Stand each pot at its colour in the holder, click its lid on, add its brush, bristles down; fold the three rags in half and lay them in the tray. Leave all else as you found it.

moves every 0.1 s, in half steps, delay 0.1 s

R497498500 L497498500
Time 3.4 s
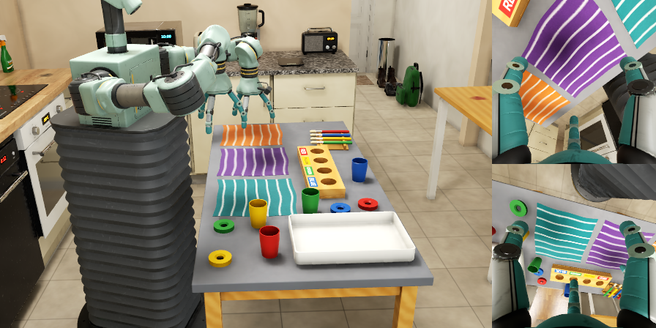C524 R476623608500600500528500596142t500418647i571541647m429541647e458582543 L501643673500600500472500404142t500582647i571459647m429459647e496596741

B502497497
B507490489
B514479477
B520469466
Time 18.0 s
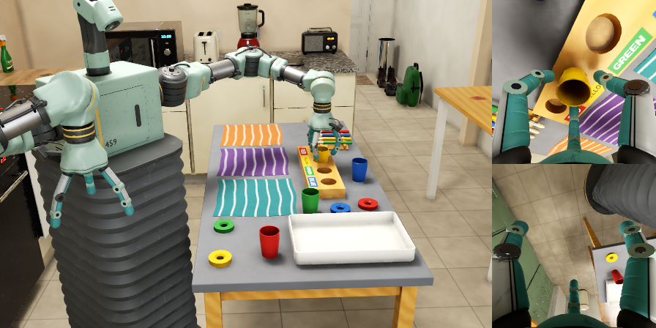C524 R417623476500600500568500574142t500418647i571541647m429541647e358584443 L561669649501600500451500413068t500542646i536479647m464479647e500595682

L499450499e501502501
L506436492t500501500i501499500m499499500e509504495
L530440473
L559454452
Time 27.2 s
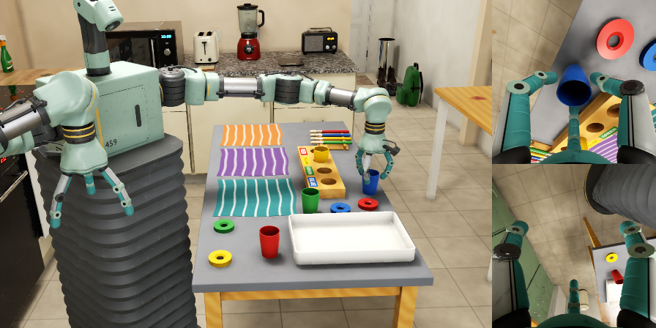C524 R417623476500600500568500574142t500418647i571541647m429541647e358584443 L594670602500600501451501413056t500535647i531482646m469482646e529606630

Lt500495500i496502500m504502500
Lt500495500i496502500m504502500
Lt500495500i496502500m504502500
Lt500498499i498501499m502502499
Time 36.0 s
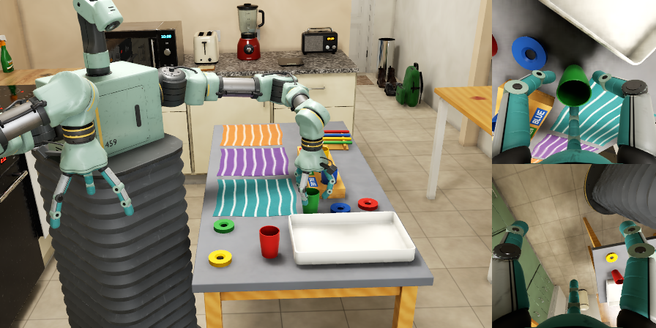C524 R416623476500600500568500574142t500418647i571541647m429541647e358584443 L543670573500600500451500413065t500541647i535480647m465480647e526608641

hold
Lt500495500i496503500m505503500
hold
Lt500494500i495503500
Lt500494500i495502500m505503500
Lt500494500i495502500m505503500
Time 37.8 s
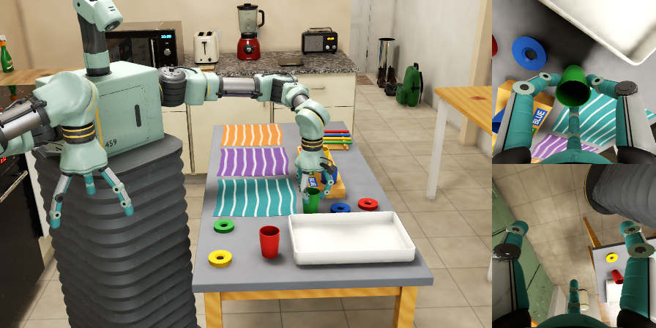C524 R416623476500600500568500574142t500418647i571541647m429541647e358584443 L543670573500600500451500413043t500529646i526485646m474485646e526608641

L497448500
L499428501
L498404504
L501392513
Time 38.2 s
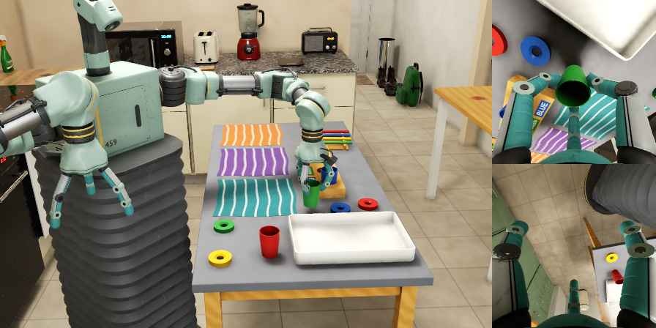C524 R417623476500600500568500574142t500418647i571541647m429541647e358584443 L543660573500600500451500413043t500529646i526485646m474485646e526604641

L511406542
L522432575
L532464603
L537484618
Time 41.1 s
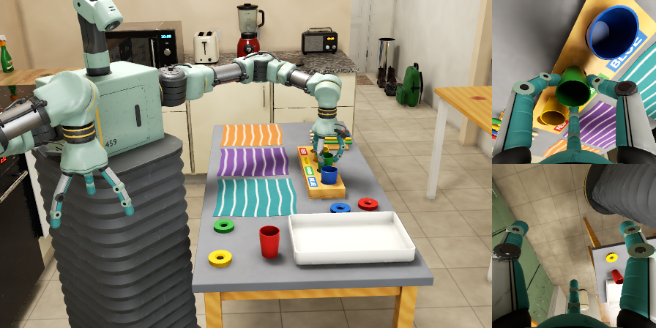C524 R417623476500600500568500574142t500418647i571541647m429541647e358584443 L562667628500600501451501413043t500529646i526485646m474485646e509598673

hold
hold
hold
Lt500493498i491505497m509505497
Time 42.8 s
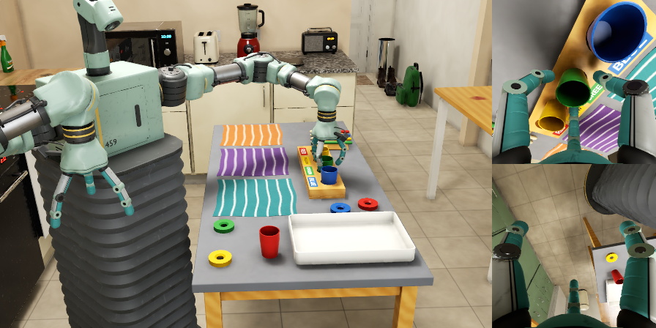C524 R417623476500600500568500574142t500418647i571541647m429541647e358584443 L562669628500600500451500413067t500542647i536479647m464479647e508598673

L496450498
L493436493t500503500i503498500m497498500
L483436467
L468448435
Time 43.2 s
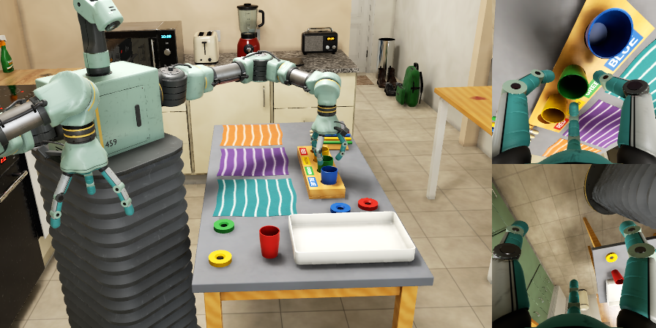C524 R417623476500600500568500574142t500418647i571541647m429541647e358584443 L561661627500600500451500413070t500543647i538478647m463478647e508597674

L455468409
L447484394t500501500
L446494390
L445498388
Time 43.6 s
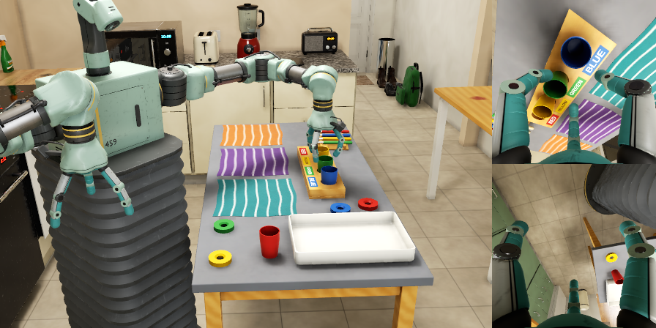C524 R417623476500600500568500574142t500418647i571541647m429541647e358584443 L554656612500600500451501413074t500545646i539477647m461477647e513598668

L445498388e544506436
L443498390e544504430
L445496388
L443496390499500501500
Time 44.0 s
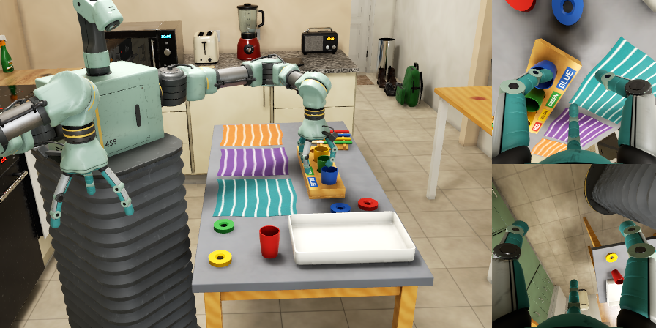C524 R417623476500600500568500574142t500418647i571541647m429541647e358584443 L545656593500600501451501413074t500545646i539477647m461477647e520599657

L445496388
L446496390
L445498388
L443498390
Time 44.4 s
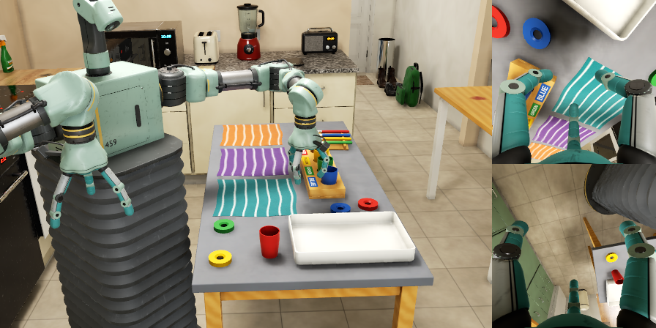C524 R417623476500600500568500574142t500418647i571541647m429541647e358584443 L536656574500600500451500413074t500545646i539477647m461477647e527601641

L443498390
L444498391
L446496390
L446496390
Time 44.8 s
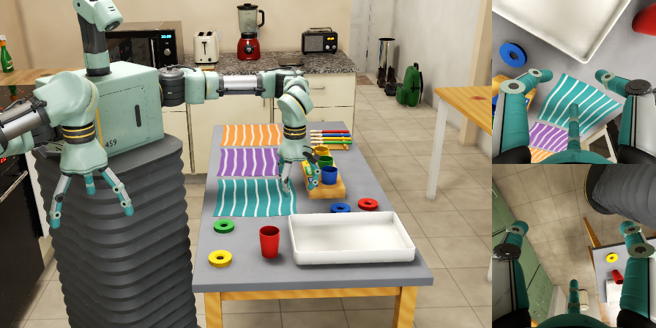C524 R416623476500600500568500574142t500418647i571541647m429541647e358584443 L527656555500600501451500413074t500545646i539477647m461477647e531602623

L446498390
L446498390
L446498393
L448498398
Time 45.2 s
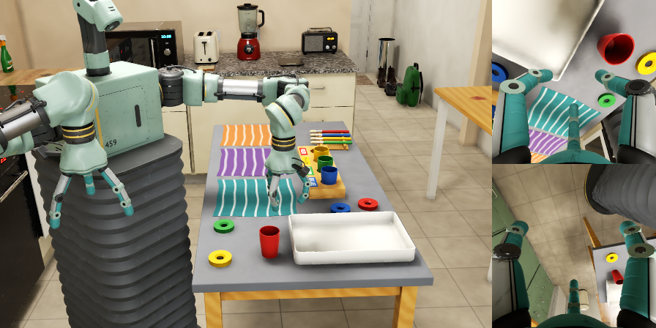C524 R416623476500600500568500574142t500418647i571541647m429541647e358584443 L518656536500600501451501413074t500545646i539477647m461477647e530603602

L455502411
L464508430
L478516458
L488522481
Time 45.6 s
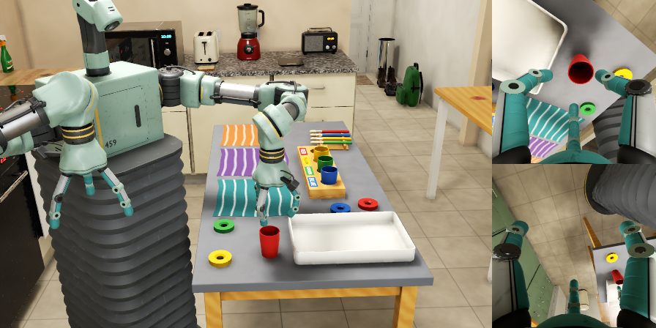C524 R416623476500600500568500574142t500418647i571541647m429541647e358584443 L511657521500600501451501413074t500545646i539477647m461477647e528604588

L497516497
L500508503
hold
hold
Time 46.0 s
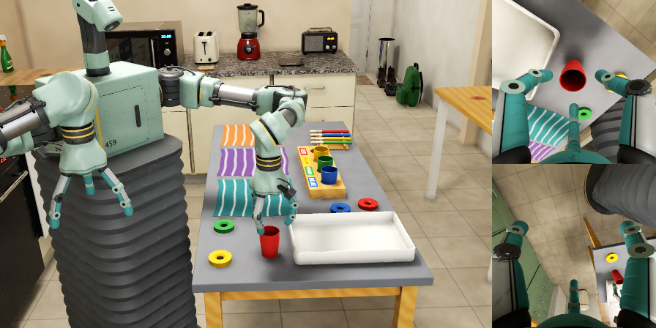C524 R416623476500600500568500574142t500418647i571541647m429541647e358584443 L510660519500600500451500413074t500545646i539477647m461477647e527606588

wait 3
L500498506
hold
hold
L500498503
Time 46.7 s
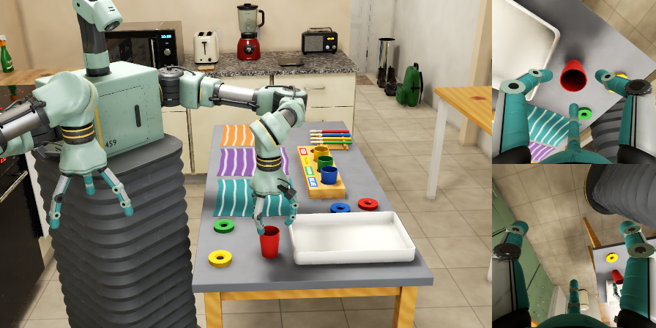C524 R416623476500600500568500574142t500418647i571541647m429541647e358584443 L510660520500600500451500413074t500545646i539477647m461477647e527606588

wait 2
L500508503t500499500i498501500m502501500
L498520504t500494499i492504499m508505499
L500536506t500498500i498501500m502501500e496534501
L500546506t500493499i492505498m508505498
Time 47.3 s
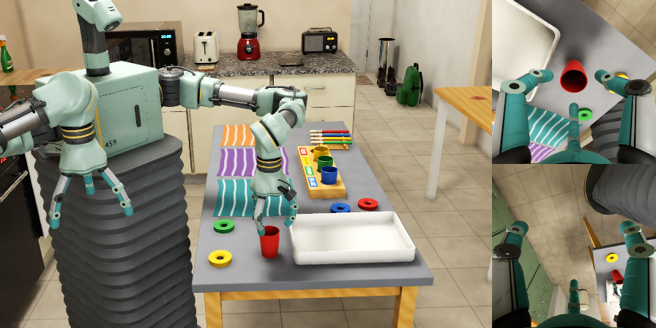C524 R416623476500600500568500574142t500418647i571541647m429541647e358584443 L510662520500600500451500413066t500542646i535480646m465480646e527608588

L500544506t500500501i501500500m499500500
L498536504
L498520504i503498501
hold
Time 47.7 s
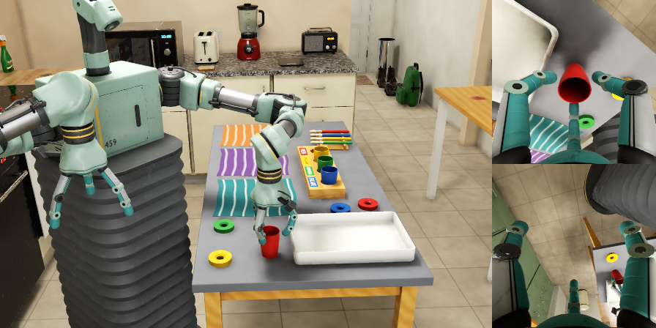C524 R416623476500600500568500574142t500418647i571541647m429541647e358583443 L510670520500600500451500413064t500541647i535480646m466480646e527613589

hold
hold
Lt500495499i497502500m503502500
Li496502500m504502500
Lt500495500i496502500
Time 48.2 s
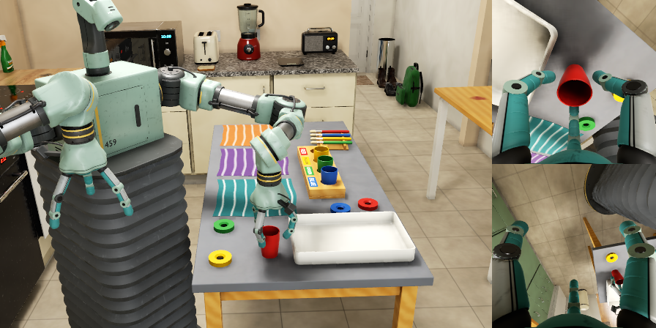C524 R416623476500600500568500574142t500418647i571541647m429541647e358583443 L510670520500600500451500413062t500539646i534480646m466481646e527613589

Lt500496500i496502500m504502500
Lt500496500i496502500m504502500
Lt500495500i496502500m504502500
Lt500496500i496502500m504502500
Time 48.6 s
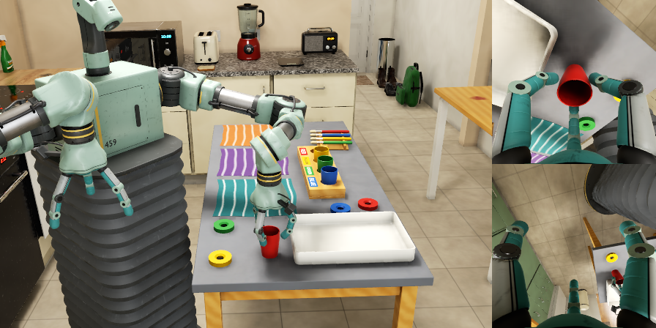C524 R416623476500600500568500574142t500418647i571541647m429541647e358583443 L510670520500600500451500413051t500533646i529483646m471483646e527613589

Lt500496500i496502500m504502500
Lt500501500i499501500m499500500
Lt500495498i495504498m505503498
Lt500490497i488507496m512507496
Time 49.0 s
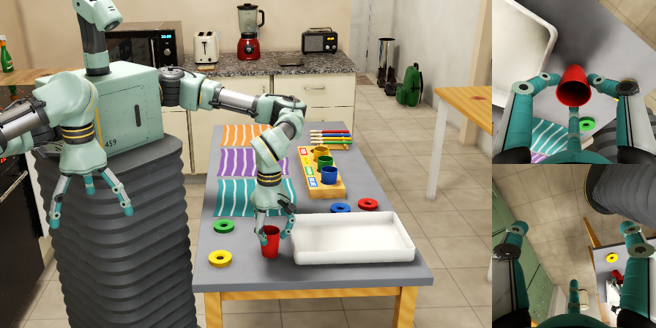C524 R416623476500600500568500574142t500418647i571541647m429541647e358583443 L510670520500600500451500413046t500531646i527484646m473484646e527613589

Lt500486495i484509493m517510493
hold
L499498501t500488496
hold
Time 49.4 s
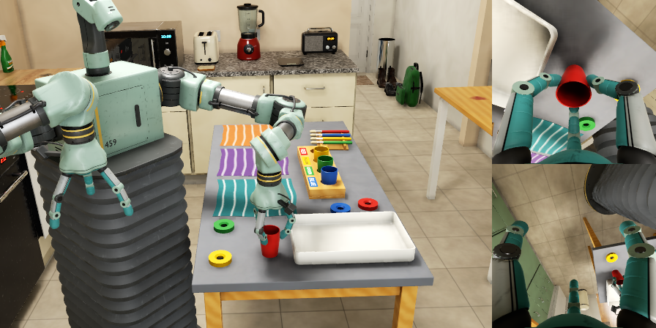C524 R416623476500600500568500574142t500418647i571541647m429541647e358583443 L510671520500600500451500413043t500529646i526485646m474485646e527613589

Li485508494
L500498503
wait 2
L500486503
L500472503
L499448501
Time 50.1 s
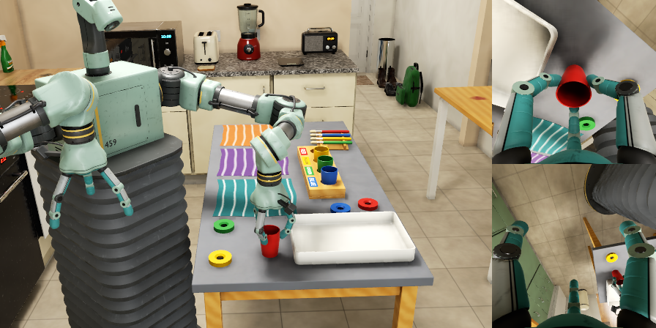C524 R416623476500600500568500574142t500418647i571541647m429541647e358583443 L510669520500600500451500413043t500529646i526485646m474485646e527612589

L500428503
L501404507
L505392517
L513408547
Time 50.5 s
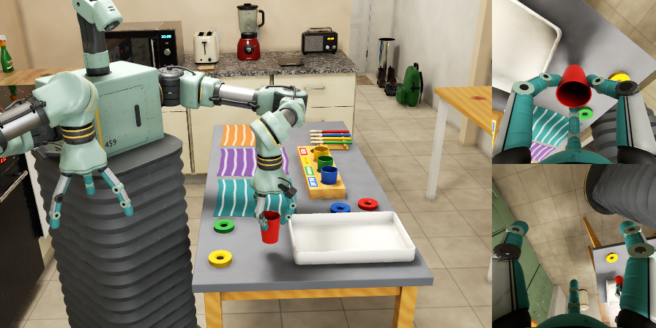C524 R416623476500600500568500574142t500418647i571541647m429541647e358583443 L511655521500600500451500413043t500529646i526485646m474485646e528603589

L524436580
L534468609
L539486621e513500615
L539496624
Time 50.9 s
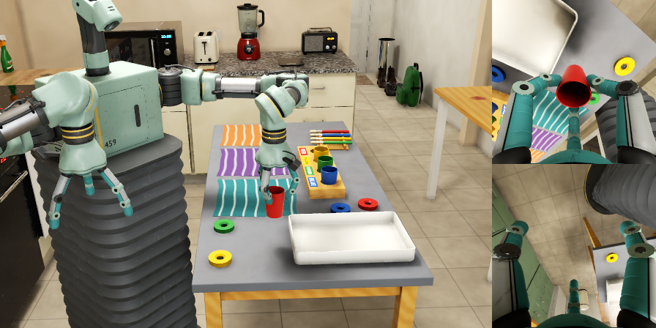C524 R416623476500600500568500574142t500418647i571541647m429541647e358584443 L516647536500600500451500413043t500529646i526485646m474485646e531597605

L539500624
L541498622500500500500
L539498621
L538498622
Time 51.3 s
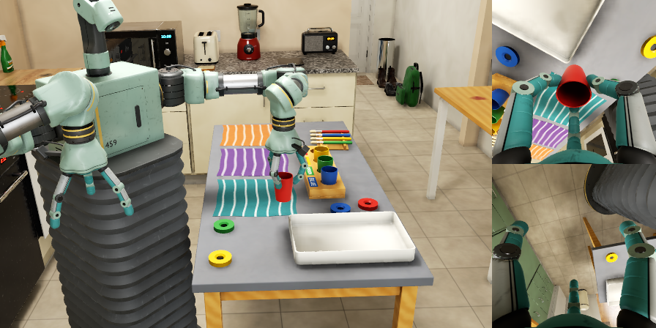C524 R416623476500600500568500574142t500418647i571541647m429541647e358584443 L523648557500600500451500413043t500529646i526485646m474485646e530598627

L538498622
L539498624
L541498622
L538498622
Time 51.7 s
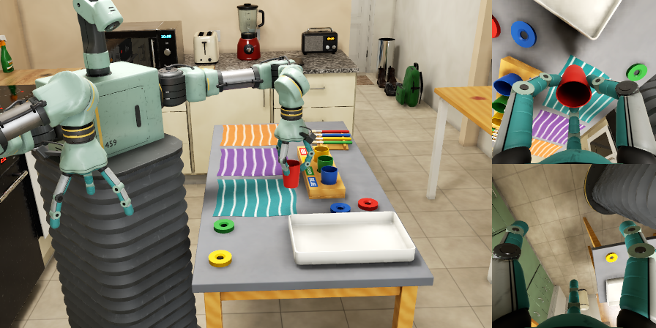C524 R416623476500600500568500574142t500418647i571541647m429541647e358584443 L530648578500600499451499413043t500529646i526485646m474485646e524597648

L538498622
L538498622
L539498621
L539498621
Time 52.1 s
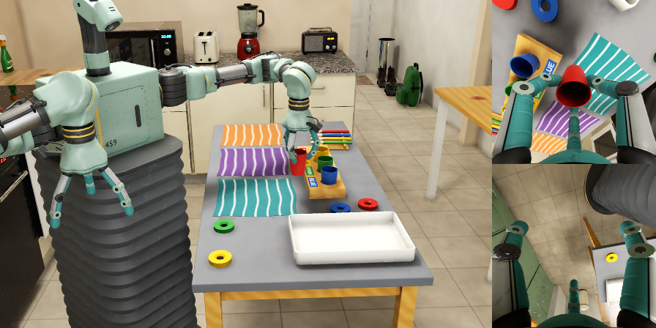C524 R416623476500600500568500574142t500418647i571541647m429541647e358584443 L537648598500600499451499413043t500529646i526485646m474485646e515596665

L539498621
L538498622
L538498622
L538496622
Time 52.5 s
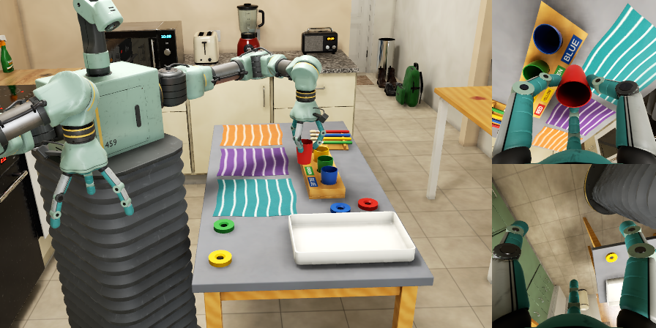C524 R417623476500600500568500574142t500418647i571541647m429541647e358584443 L544648619500600499451499413043t500529646i526485646m474485646e505596677

L538496619
L538496619
L538498619
L538498622
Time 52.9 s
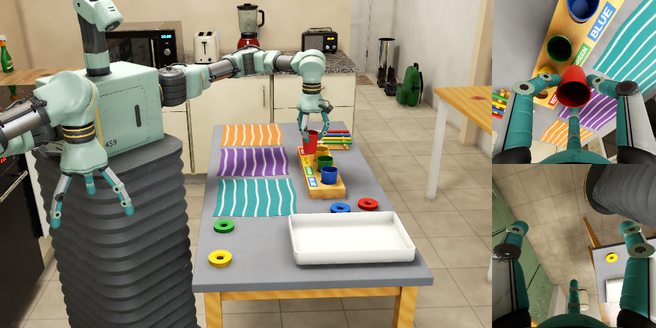C524 R417623476500600500568500574142t500418647i571541647m429541647e358584443 L552648639499600499451499413043t500529646i526485646m474485646e497595684

L538498622
L538496619e487500512
L537498615e491502505
L531504599e499504501
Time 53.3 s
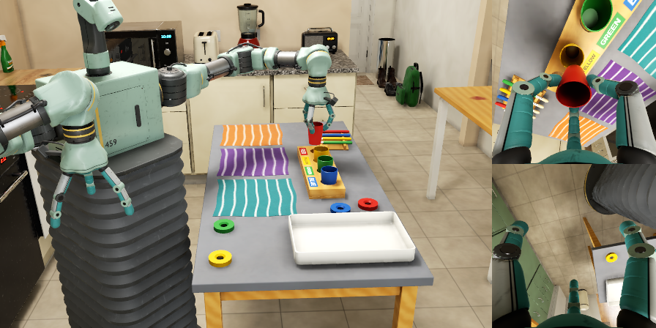C524 R417623476500600500568500574142t500418647i571541647m429541647e358584443 L559648660500600499451499413043t500529646i526485646m474485646e493595687

L523516579
L513534547
L505548523
L500550506
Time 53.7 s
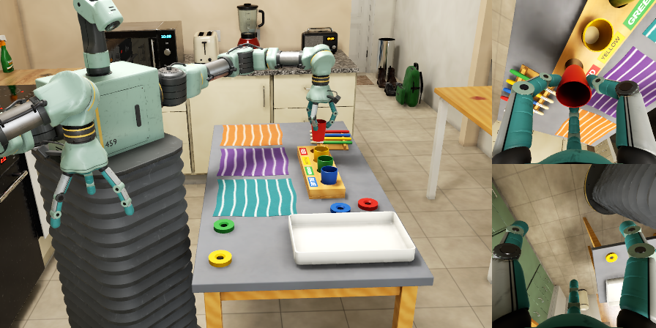C524 R417623476500600500568500574142t500418647i571541647m429541647e358584443 L562653670499600499451499413043t500529646i526485646m474485646e493595687

L497540500
L497522500
hold
L497500500
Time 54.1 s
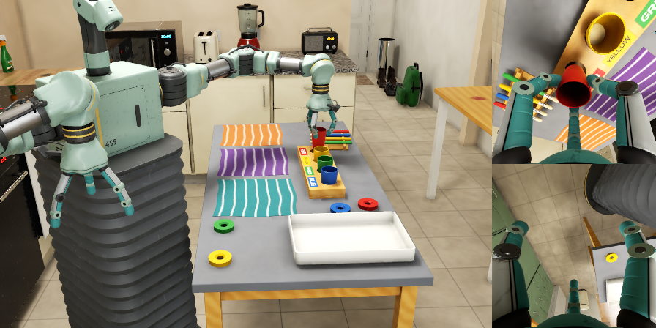C524 R417623476500600500568500574142t500418647i571541647m429541647e358584443 L562659670500600500451499413043t500529646i526485646m474485646e494596687

hold
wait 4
L496494498
L494494497
hold
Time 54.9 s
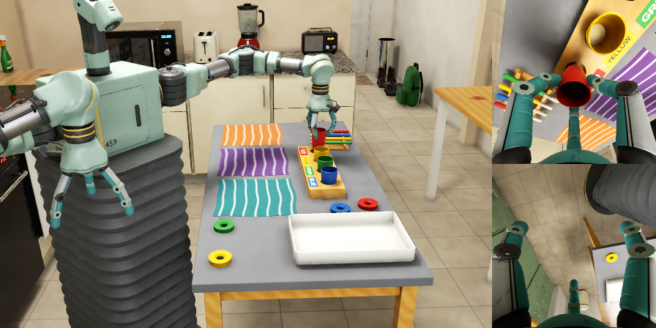C524 R417623476500600500568500574142t500418647i571541647m429541647e358584443 L562659670500600499451499413043t500529646i526485646m474485646e493596687

hold
hold
L496506501
L494514500
L493524501
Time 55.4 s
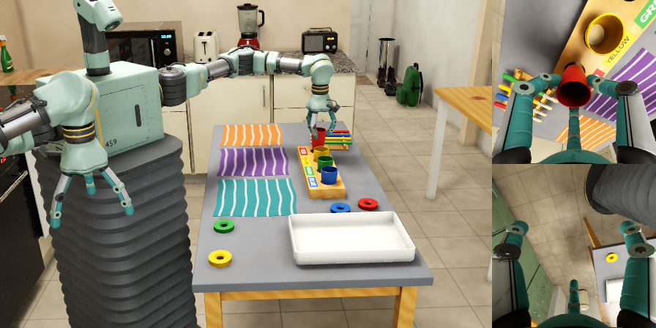C524 R417623476500600500568500574142t500418647i571541647m429541647e358584443 L562660670500600500451500413043t500529646i526485646m474485646e493596687

L494526500
L496530501
L497530500
L497528500i485507495
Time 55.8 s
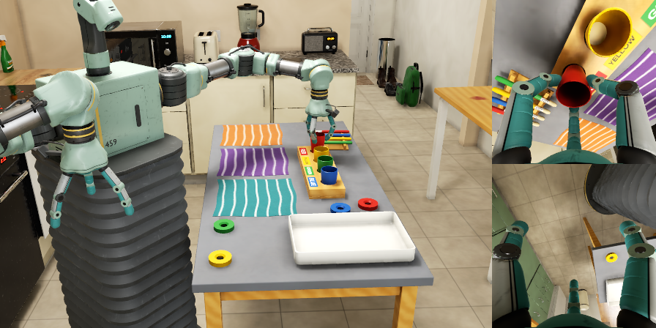C524 R417623476500600500568500574142t500418647i571541647m429541647e358584443 L561665670500600500451500413043t500529646i526485646m474485646e493596687

L497522500
L497514500
hold
hold
